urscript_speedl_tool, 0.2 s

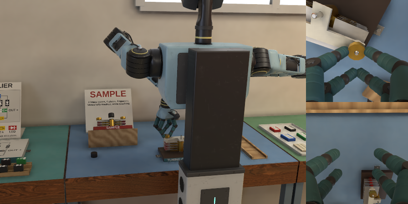R 366 508 1633, -9 100 -1, 20 0 -98, 50, tips 18 -33 131, 19 33 131, -19 33 131, -19 -33 131. L 64 568 1534, -5 100 7, -83 0 -55, 20, tips 19 17 130, 19 -19 131, -19 -6 126, -19 6 126. Base. Camera 666, 0 26 96, 100 -2 0

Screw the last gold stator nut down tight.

speedl(in_tool([0.000, 0.000, 0.000, 0.00, 0.00, 0.00]), a=5) # right
rq_move(141) # right
set_thumb([0.000, 0.000, 0.000]) # right
set_index([0.000, 0.000, 0.000]) # right
set_middle([0.000, 0.000, 0.000]) # right
set_ring([0.000, 0.000, 0.000]) # right
speedl(in_tool([0.000, -0.019, 0.000, 0.10, -0.01, 1.02]), a=5) # left
rq_move(243) # left
set_thumb([0.000, 0.000, 0.000]) # left
set_index([0.000, 0.000, 0.000]) # left
set_middle([0.000, 0.000, 0.000]) # left
set_ring([0.000, 0.000, 0.000]) # left
set_base([0.000, 0.000, 0.00])
